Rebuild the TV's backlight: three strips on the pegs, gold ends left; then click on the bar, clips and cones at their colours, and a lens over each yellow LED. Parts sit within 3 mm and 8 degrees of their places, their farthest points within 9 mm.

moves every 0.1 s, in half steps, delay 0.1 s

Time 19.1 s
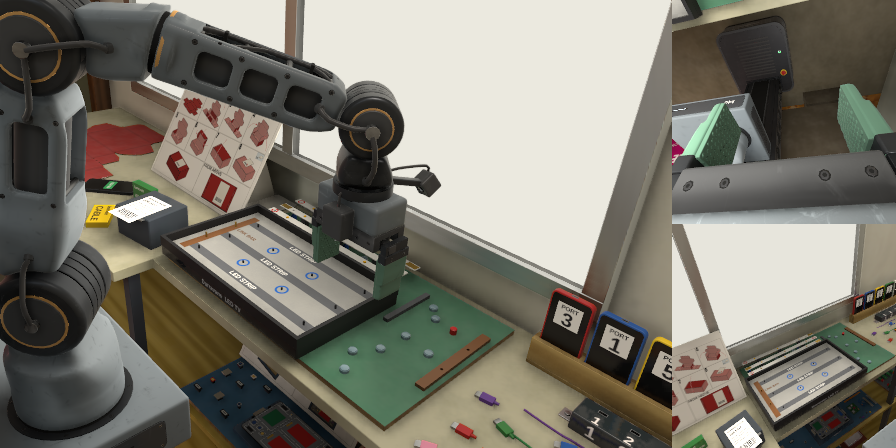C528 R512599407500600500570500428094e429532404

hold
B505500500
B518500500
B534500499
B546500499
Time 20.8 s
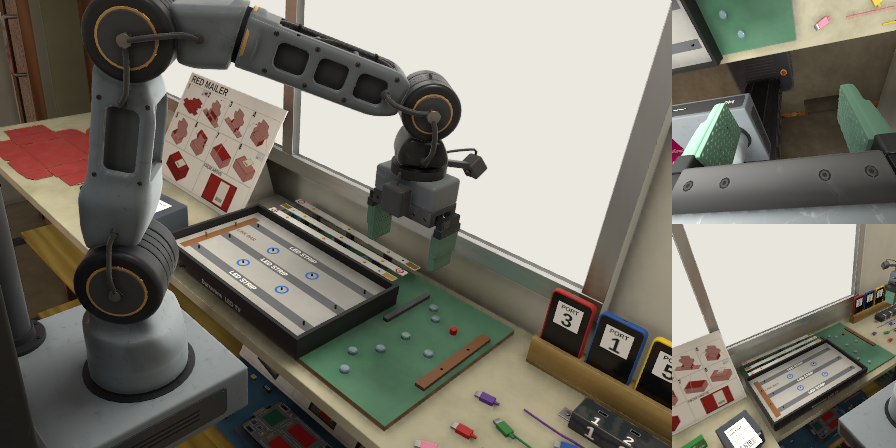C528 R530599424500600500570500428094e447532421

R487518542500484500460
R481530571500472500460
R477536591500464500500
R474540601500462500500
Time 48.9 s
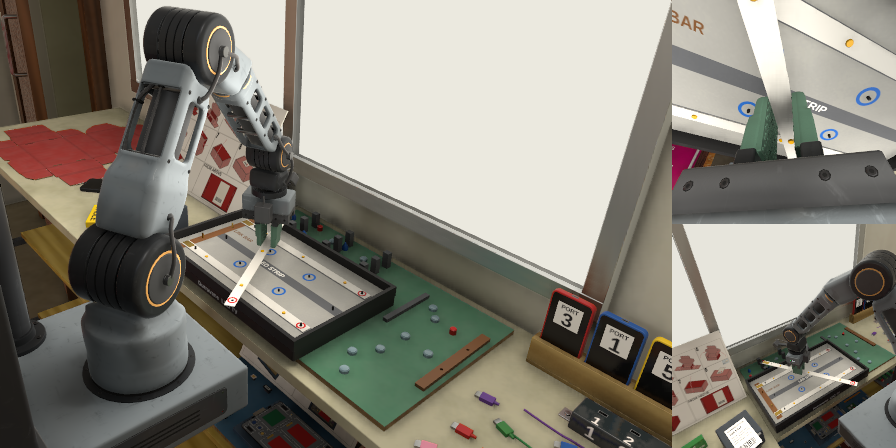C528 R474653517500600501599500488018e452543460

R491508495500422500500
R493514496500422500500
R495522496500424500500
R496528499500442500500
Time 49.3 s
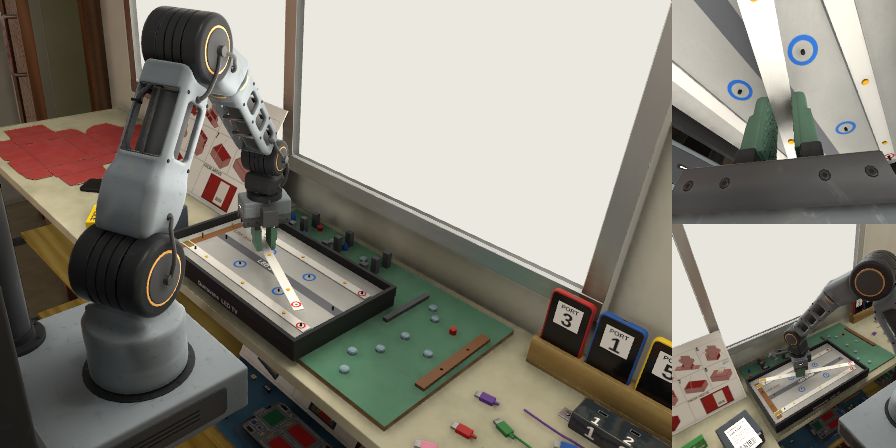C528 R471655516500600501586500550018e452544461

R498530499500462500500
R498520499500480500500
hold
R500500500
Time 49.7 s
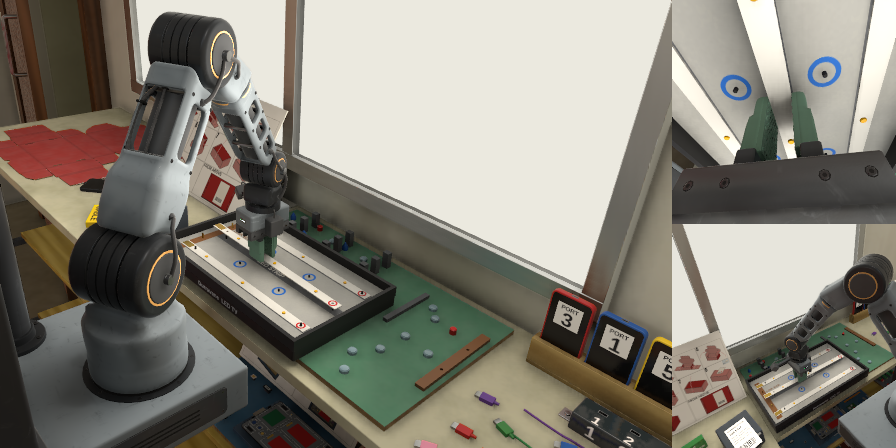C528 R471661516500600500571500570018e452546464

hold
hold
R500502500
R500506500499500498500
R499508502
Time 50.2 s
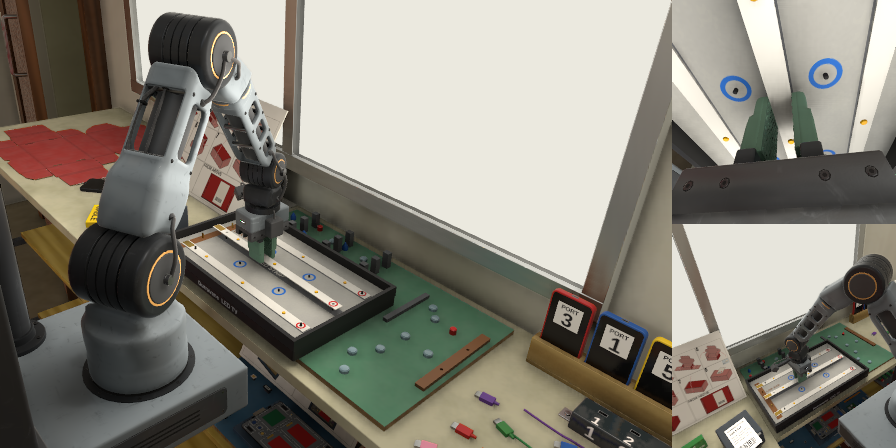C528 R471661516500600500571500570018e452546464

R499508502
R500508500
R501508498
R501510498
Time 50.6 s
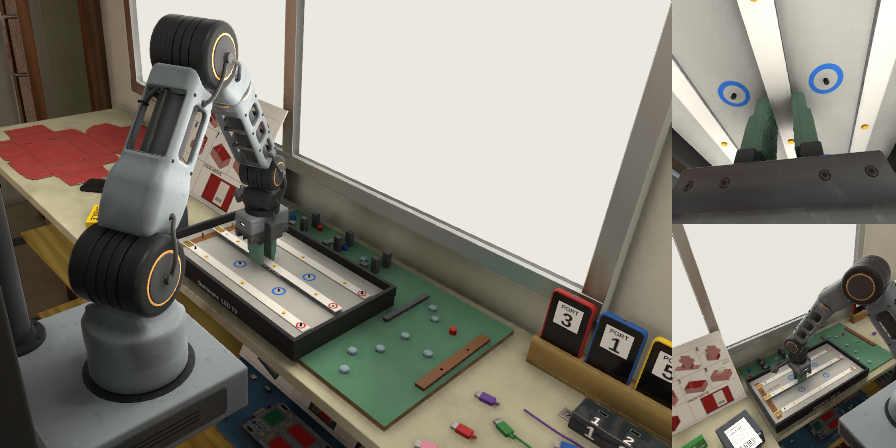C528 R471662516500600501571499570018e453547465

R501512498
hold
hold
R501500498495500496500
R501492496493500494500
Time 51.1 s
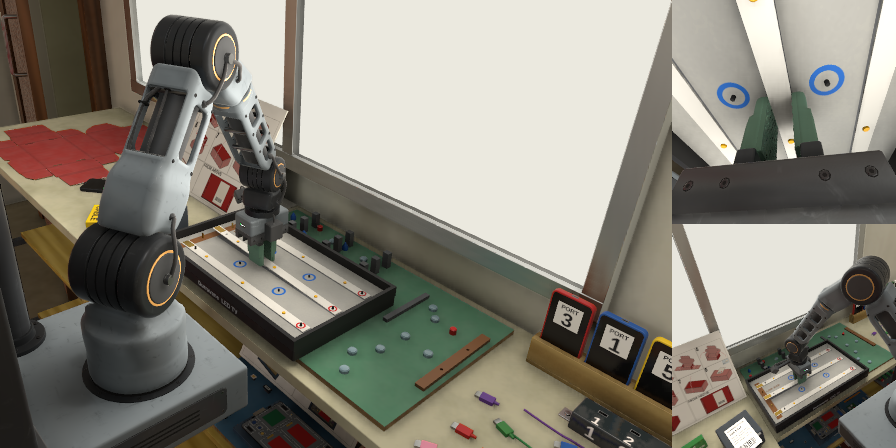C528 R471663516500600501571499570018e453547465

R501494498
R501502498
R500506500
R500506500
